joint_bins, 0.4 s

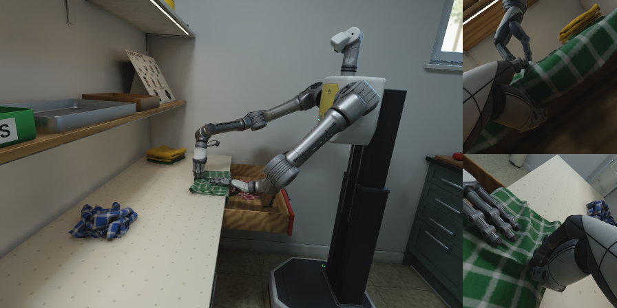R joints 54 29 -54 66 92 -61 -60, 700 -83 833, 2 3 -100, 0 100 3, 0, tips 18 45 133, 25 59 135, 6 57 135, -11 53 132. L joints 44 18 -108 77 -39 -73 127, 559 -50 743, 59 -14 -80, -78 18 -60, 89, tips 20 -55 130, 29 -155 105, 5 -165 110, -19 -157 105. Torso joints 801. Base. Camera 514 1200 1313, 2 -96 -26, -100 -4 7

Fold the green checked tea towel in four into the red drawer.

128 128 128 128 128 128 128 0 128 128 128 128 128 128 128 128 128 128 128 128 129 128 128 125 127 129 130 219 128 128 128 128 128 128 128 128 128 128 128 128 128 128 128 128
